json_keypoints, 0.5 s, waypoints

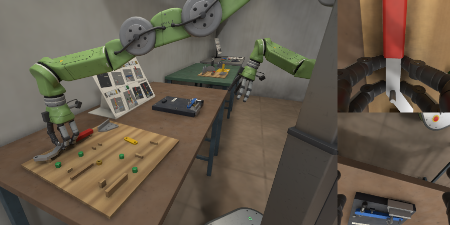R 371 -96 111, 15 31 -94, -91 42 0, 126, tips 18 -74 147, 18 74 147, -18 74 147, -18 -74 147. L 332 728 31, 0 0 -100, -79 -62 0, 12, tips 18 13 146, 18 -15 146, -18 -15 146, -18 13 146. Base. Camera -330 617 391, 84 -38 -39, -40 -91 1
{"right": {"points": [353.1, -133.6, 223.9, 437.3, -126.8, 111.6, 304.6, -65.6, 110.9], "thumb": [18.4, -73.8, 146.7], "index": [18.4, 73.6, 146.7], "middle": [-18.4, 73.6, 146.7], "ring": [-18.4, -73.7, 146.7]}, "left": {"points": [332.0, 728.0, 151.3, 319.1, 717.6, 31.3, 344.4, 737.6, 31.2], "thumb": [18.3, 13.2, 146.3], "index": [18.4, -15.0, 146.1], "middle": [-18.4, -14.9, 146.1], "ring": [-18.4, 13.5, 145.7]}, "base": [0.0, 0.0, 0.000]}

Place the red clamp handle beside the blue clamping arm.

{"right": {"points": [353.2, -133.8, 223.8, 437.3, -126.9, 111.5, 304.7, -65.7, 111.0]}, "left": {"points": [332.3, 727.6, 165.9, 324.3, 721.2, 45.9, 340.0, 733.5, 45.9], "thumb": [18.3, -5.8, 136.2], "index": [18.4, 12.0, 132.1], "middle": [-18.4, 12.2, 132.0], "ring": [-18.4, -11.6, 132.6]}, "base": [-0.1, 0.1, 0.000]}
